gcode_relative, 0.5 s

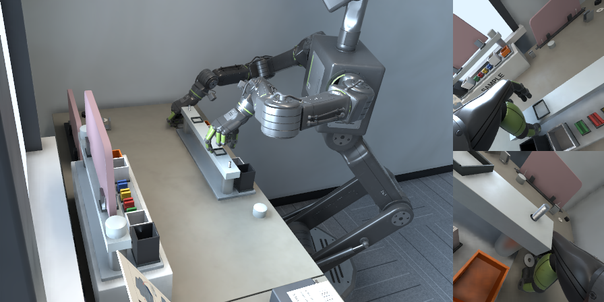R 537 -205 -4, 1 0 -100, 94 35 1, 23, tips 16 20 106, 17 73 108, 6 44 74, -10 40 66, -21 39 59. L 397 152 139, -1 0 -100, -94 -33 1, 58, tips 15 -10 125, 23 -83 126, 6 -83 126, -10 -40 66, -22 -39 59. Base. Camera 508 1351 879, -9 -84 -53, -99 4 10

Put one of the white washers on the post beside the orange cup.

T1 G91 G1 X0.0 Y0.0 Z0.0 A0.0 B0.0 C0.0 S12.8
T1 M100 (thumb) 1.1 6.7 0.0
T1 M100 (index) 1.2 -9.7 -0.3
T2 G91 G1 X0.0 Y0.0 Z0.0 A0.0 B0.0 C0.0 S57.8
